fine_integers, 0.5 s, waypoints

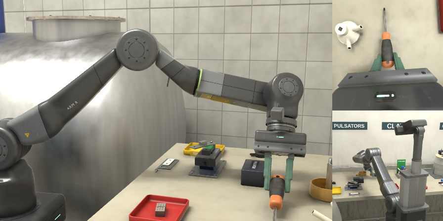R 755 -45 45, -6 -44 -90, -99 13 0, 32. Camera 661 -903 367, -18 97 -18, 98 18 0
75493,-4535,4500,18255,-20799,4228,3179

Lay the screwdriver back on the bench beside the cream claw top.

75568,-3889,1627,18383,-20942,4013,1531
